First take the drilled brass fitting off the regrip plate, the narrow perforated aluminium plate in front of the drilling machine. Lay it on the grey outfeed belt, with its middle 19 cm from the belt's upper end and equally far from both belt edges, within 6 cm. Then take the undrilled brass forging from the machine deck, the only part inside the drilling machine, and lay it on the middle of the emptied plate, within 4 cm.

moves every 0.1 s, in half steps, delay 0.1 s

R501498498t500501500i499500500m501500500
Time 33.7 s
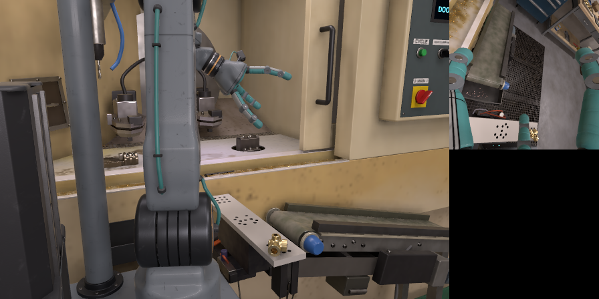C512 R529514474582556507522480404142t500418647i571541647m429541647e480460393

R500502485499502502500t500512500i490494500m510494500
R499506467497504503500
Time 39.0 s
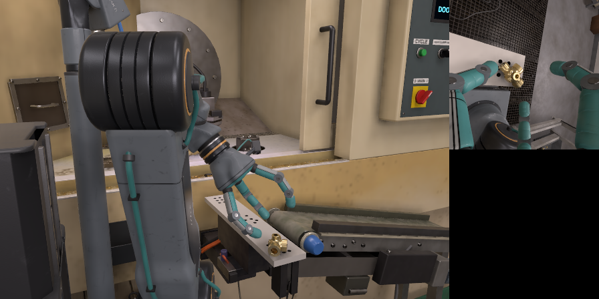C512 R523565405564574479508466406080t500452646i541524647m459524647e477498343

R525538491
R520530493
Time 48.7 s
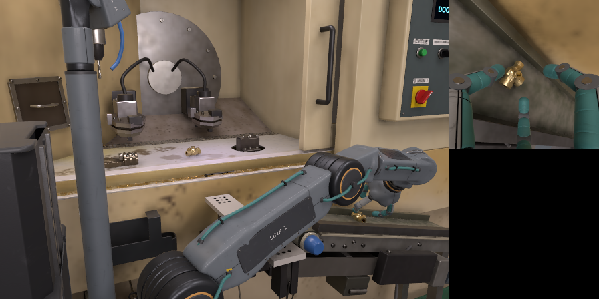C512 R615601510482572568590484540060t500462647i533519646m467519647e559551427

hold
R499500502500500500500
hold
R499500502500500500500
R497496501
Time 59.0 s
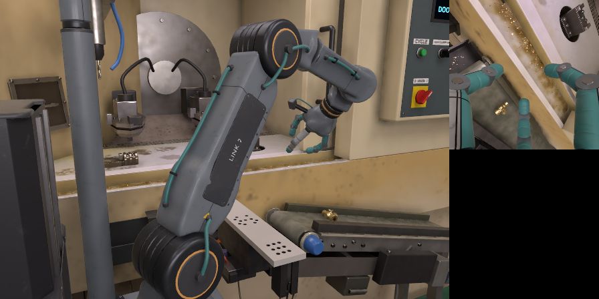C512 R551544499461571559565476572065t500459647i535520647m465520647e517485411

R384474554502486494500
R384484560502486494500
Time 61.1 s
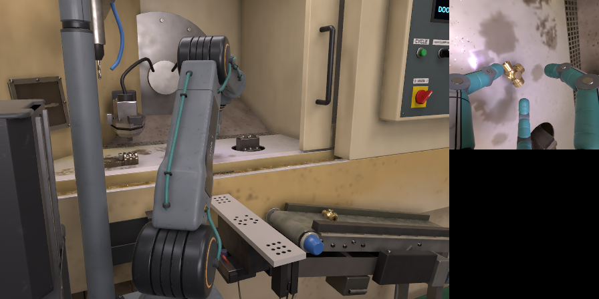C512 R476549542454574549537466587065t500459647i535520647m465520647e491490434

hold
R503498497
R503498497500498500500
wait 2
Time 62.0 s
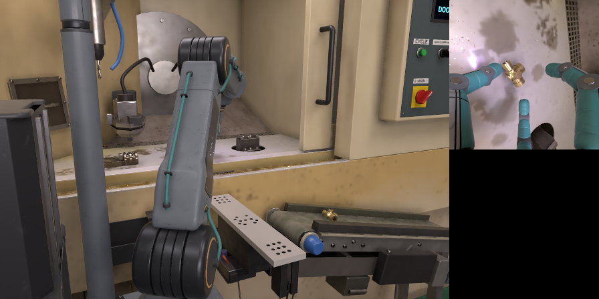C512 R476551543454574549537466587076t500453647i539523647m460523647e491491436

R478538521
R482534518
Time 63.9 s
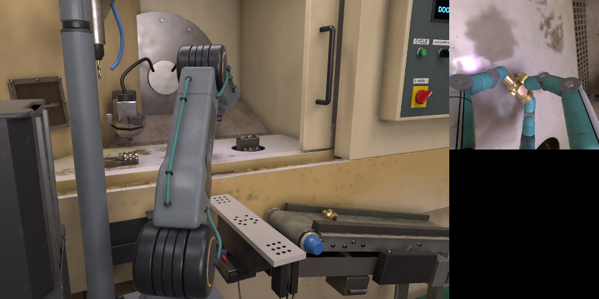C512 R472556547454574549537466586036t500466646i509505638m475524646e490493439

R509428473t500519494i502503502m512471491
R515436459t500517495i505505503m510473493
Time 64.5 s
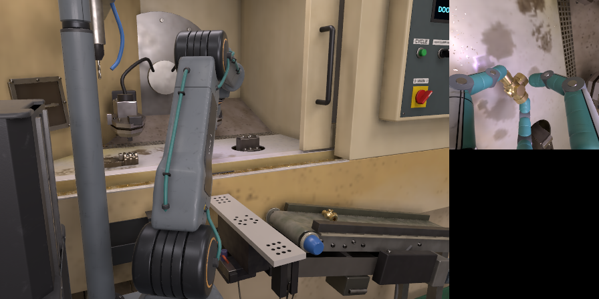C512 R475543539453573550538466586044t500464647i514508642m468519647e490487431

Ri497498498m517479491
hold
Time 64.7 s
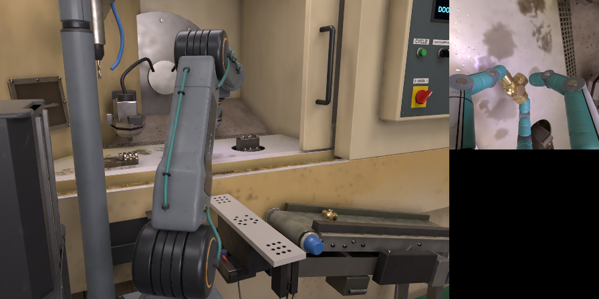C512 R475543539453573549538466586043t500464647i513507641m468520647e490487431

R503498493i499500500
R513500469499502497500
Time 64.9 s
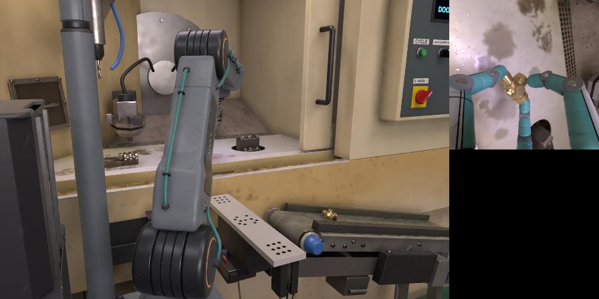C512 R475544538453573549538466586042t500464647i512507640m468520647e490487430

R523502440499504497500
R536504409499506497500i501500500m516480492
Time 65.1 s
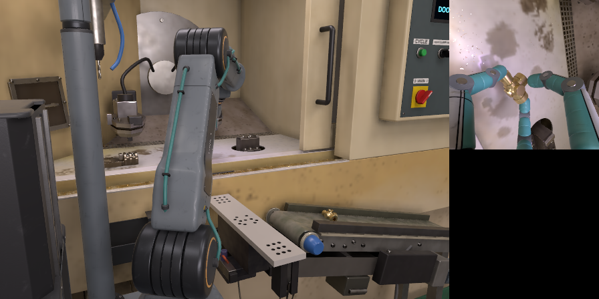C512 R477544534454574550538466586042t500464647i512507641m468520647e490485427

R544506390498508499500
R546508380498508499500
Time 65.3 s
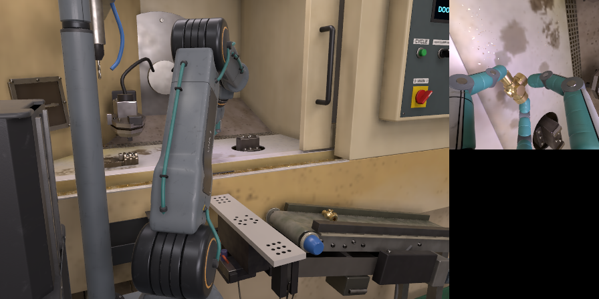C512 R480545525456574551540466585042t500464647i513507641m468520647e490481418

R547510377496508498500
R547510377496508498500
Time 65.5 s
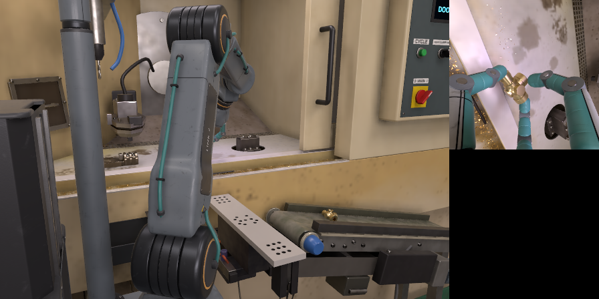C512 R484546514457574552543466584043t500464647i513507641m468520647e490478409

R550510376496508498500
R550510376496508498500
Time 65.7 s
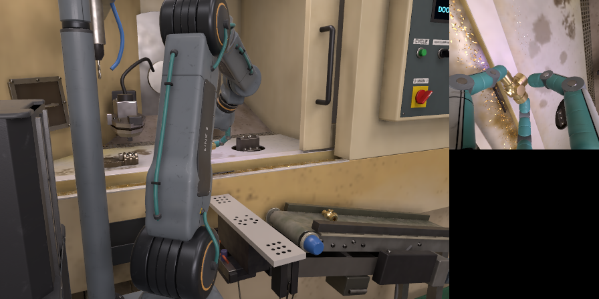C512 R488547504459575552545467583043t500464647i513507641m468520647e488475400

R549512377497508497500
R549512377497508497500
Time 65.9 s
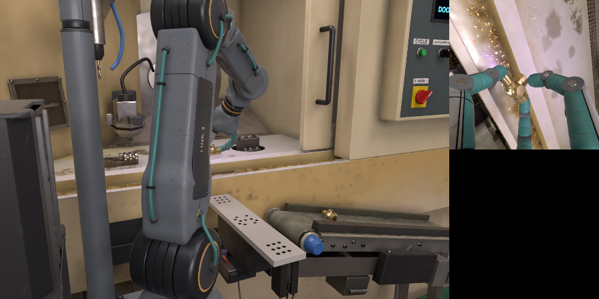C512 R493548493461575553547467582043t500464647i513507641m468520647e486474392

R547512377496508498500
R549514377494508498500
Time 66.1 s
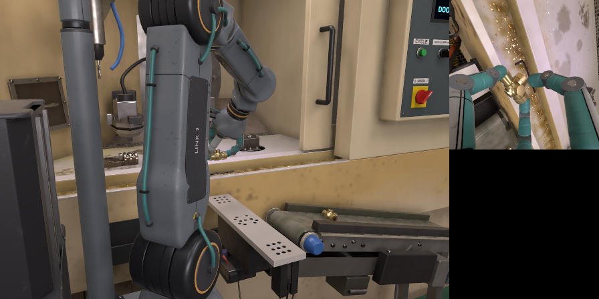C512 R497549482462576554549467581043t500465647i513507641m468520647e484473385

R549514377494508498500
R549516377494508498500
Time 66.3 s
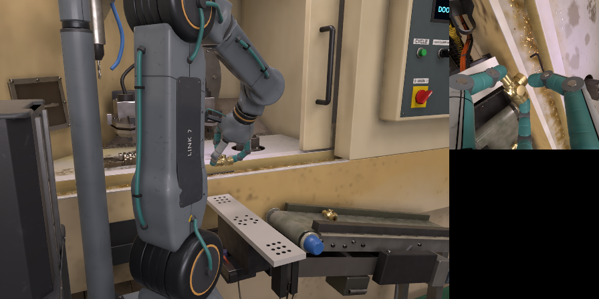C512 R501551471464576554551467580043t500465647i513507641m468520647e480473379

R549518377496508498500
R547526381496508498500
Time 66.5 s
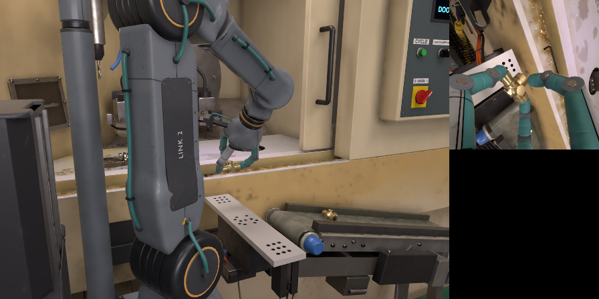C512 R505552460466577554553468579043t500465647i513507641m468520647e475473375

R545536387496508498500
R539552401496506498500t500517495
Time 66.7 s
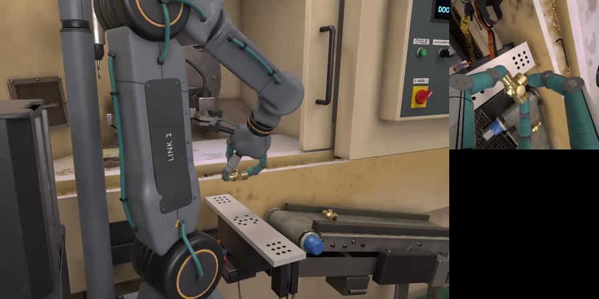C512 R509555450468577555555468577043t500465647i513507641m468520647e472474373

R533564421496504498500
R522568446
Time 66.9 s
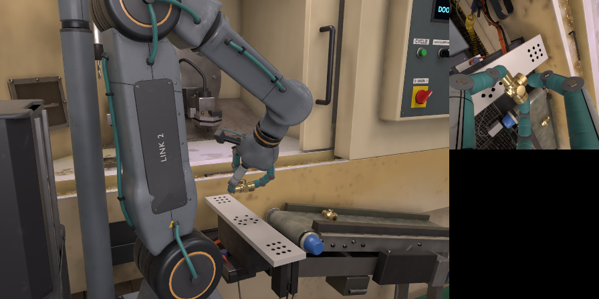C512 R512561442469577555556468577043t500465647i513507641m468520647e471474375

R515566469
R507556488
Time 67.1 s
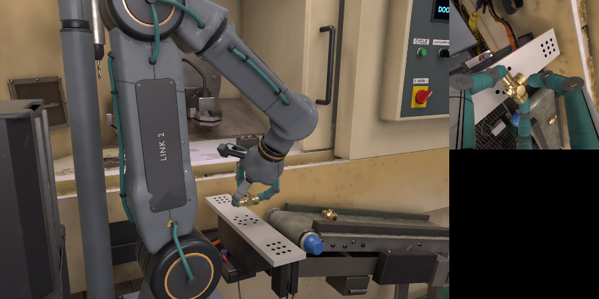C512 R513567439469578555556468577043t500464647i513507641m468520647e474473377

R504542495
R501524498498502499500
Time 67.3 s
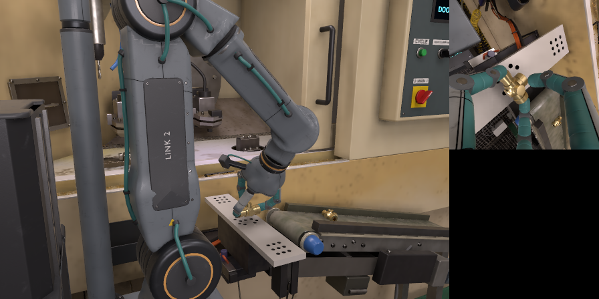C512 R513571438469578555556469577043t500465647i513507641m468520647e477473379

hold
hold
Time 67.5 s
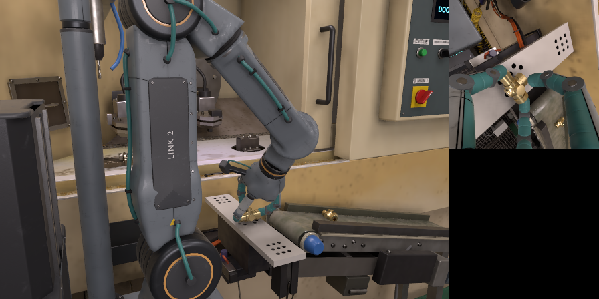C512 R513573438469578554556469577043t500465647i513507641m468520647e478473379

hold
hold
hold
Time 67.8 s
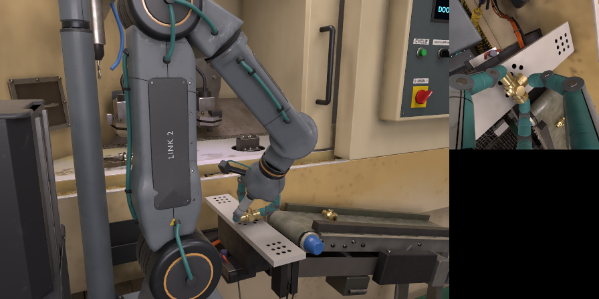C512 R513573438470578554556469577043t500465647i513507641m468520647e478473379

R500500500
R502500501
hold
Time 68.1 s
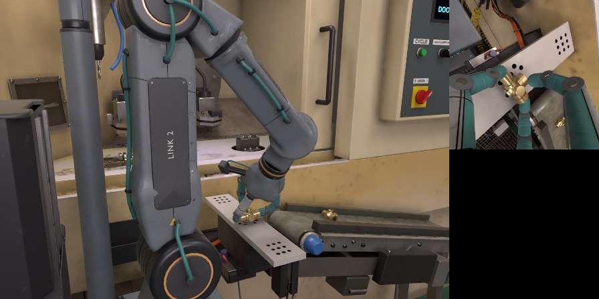C512 R513573438470578554556469577043t500465647i513507641m468520647e478473379

R502500501
hold
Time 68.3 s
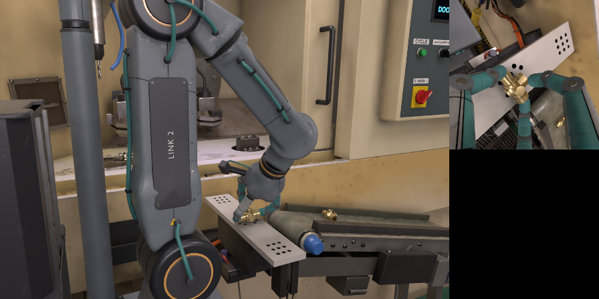C512 R513573439470578554556469577043t500465647i513507641m468520647e478473379

hold
Rt500509498m509491497
R500496500t500501500m500500501
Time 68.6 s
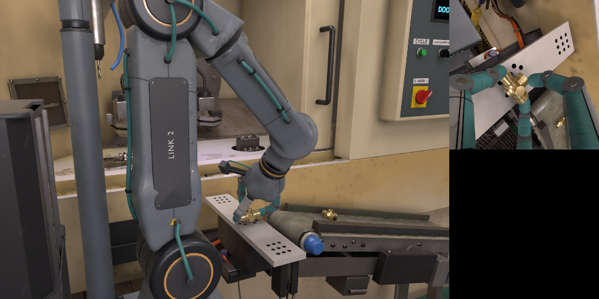C512 R513573439470578554556469577043t500464647i513507641m468520647e478473379

R502480494t500498500i502501500m498501500
R506460492t500496500i504502501m496501500
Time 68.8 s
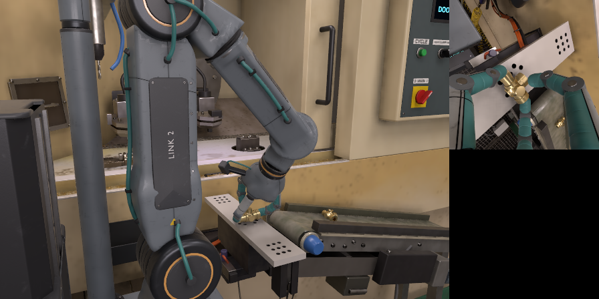C512 R513573439470578554556469577044t500464647i513507641m467522648e477473379

R507434488t500490499i516509503m492503499
R506416490t500488499i523514505m488505499
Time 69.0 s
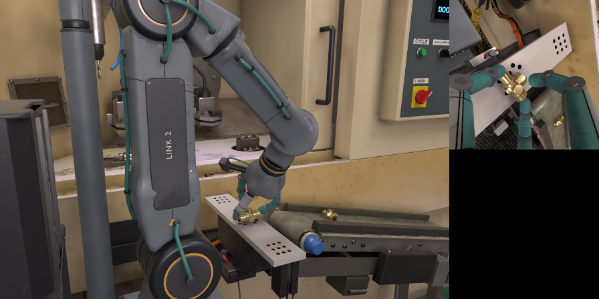C512 R514569438470578554556469576050t500461647i516509641m465522647e474473377

R506404492t500492499i521513504m494502499
R505404493t500497500i514508502
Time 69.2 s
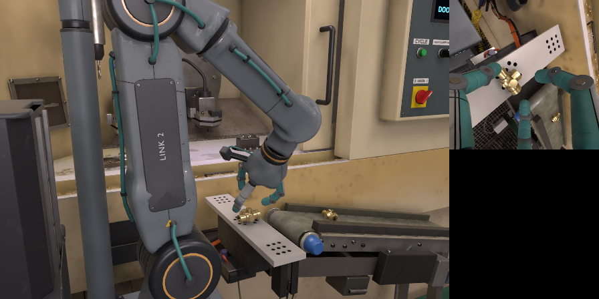C512 R514561437470578554556469576072t500452646i531518645m458525647e469474375

R504416495i507504501m501499500
R502432496i504502501
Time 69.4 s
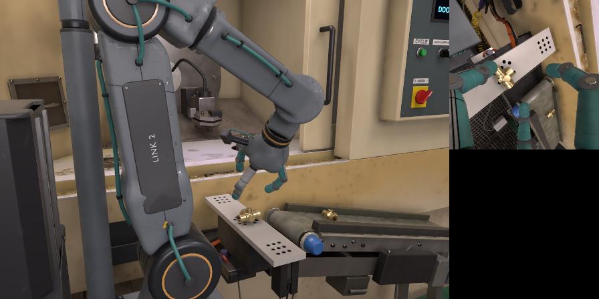C512 R515552436470579554556469576079t500451646i539522646m457525646e465474374

R501456498
hold
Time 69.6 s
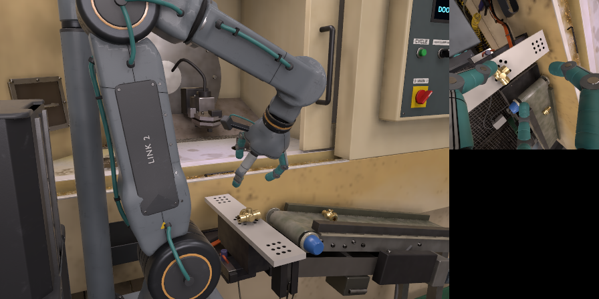C512 R515547436470579554556469576081t500451647i541524647m458525647e464475373

hold
hold
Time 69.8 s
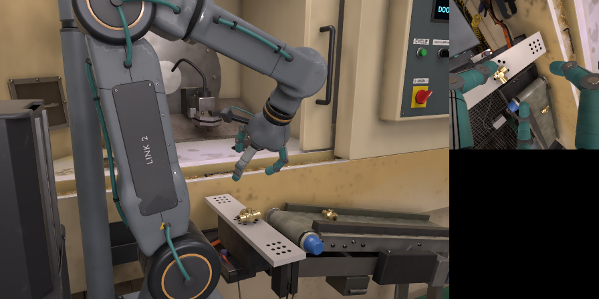C512 R515545436470578554556469577081t500451647i541524647m458524647e464475373

hold
hold
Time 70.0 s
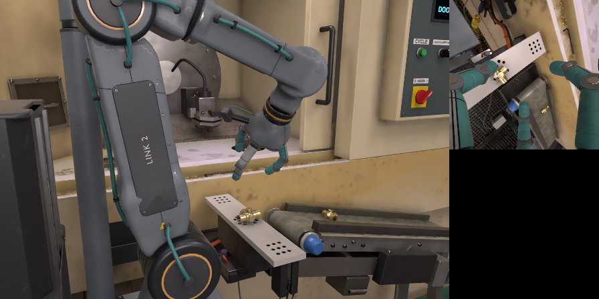C512 R515545436470578554556469577081t500451647i541524647m458524647e464475373

hold
hold
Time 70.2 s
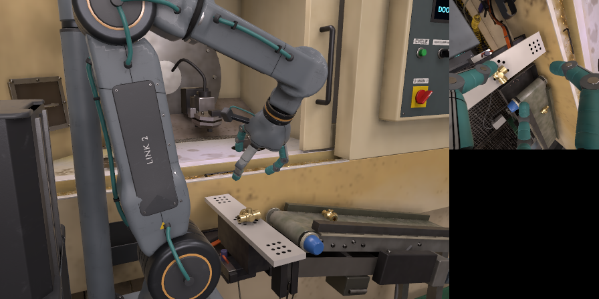C512 R515545436470578554556469577081t500451647i541524647m458524647e464475373

hold
hold
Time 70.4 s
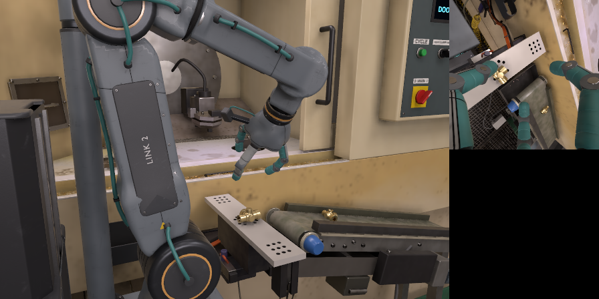C512 R515545436470578554556469577081t500451647i541524647m458524647e464475373

hold
hold
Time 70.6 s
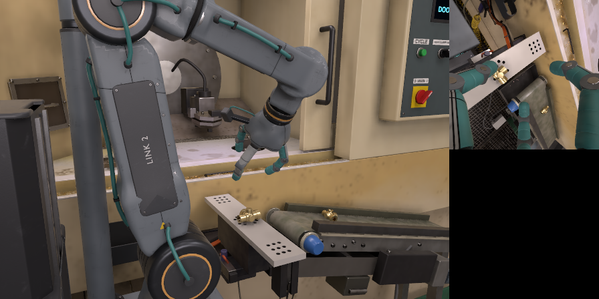C512 R515545436470578554556469577081t500451647i541524647m458524647e464475373

done
